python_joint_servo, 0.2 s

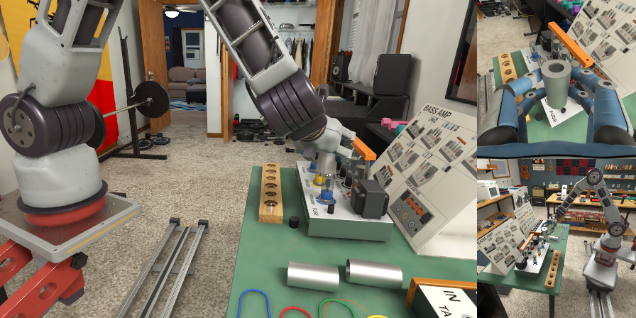R joints 81 29 116 84 57 -54, 587 -505 205, 86 -9 -49, -7 -100 6, 34, tips 18 -24 146, 18 25 146, -18 25 146, -18 -25 146. Torso joints 385. Camera -29 -609 391, 83 44 -34, 47 -88 1
arm.servo_j([1.408, 0.509, 2.028, 1.464, 1.001, -0.935])
arm.gripper.move(0.034)
arm.move_thumb(0.018, -0.024, 0.146)
arm.move_index(0.018, 0.025, 0.146)
arm.move_middle(-0.018, 0.025, 0.146)
arm.move_ring(-0.018, -0.025, 0.146)
torso.move(0.385)

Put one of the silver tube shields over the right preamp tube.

arm.servo_j([1.388, 0.561, 2.052, 1.648, 1.098, -1.027])
arm.gripper.move(0.019)
arm.move_thumb(0.018, -0.002, 0.136)
arm.move_index(0.018, -0.008, 0.131)
arm.move_middle(-0.018, -0.010, 0.130)
arm.move_ring(-0.018, 0.010, 0.130)
